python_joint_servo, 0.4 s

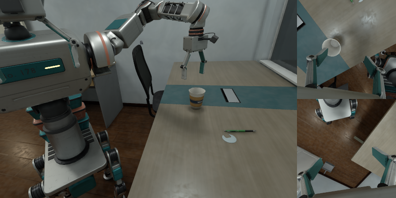R joints 145 3 -88 87 -88 117 -132, 415 55 392, 0 0 -100, 0 100 0, 144. L joints 48 124 -39 110 147 -98 26, 346 646 232, 0 -1 -100, 0 -100 1, 112. Torso joints 179. Camera 850 99 485, -77 43 -46, 52 85 -8
right.servo_j([2.531, 0.053, -1.535, 1.521, -1.541, 2.046, -2.311])
right.gripper.move(0.144)
left.servo_j([0.843, 2.168, -0.682, 1.912, 2.561, -1.708, 0.462])
left.gripper.move(0.112)
torso.move(0.179)

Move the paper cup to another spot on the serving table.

right.servo_j([2.531, 0.053, -1.536, 1.521, -1.541, 2.047, -2.312])
left.servo_j([0.929, 2.087, -0.912, 1.803, 2.400, -1.600, 0.289])
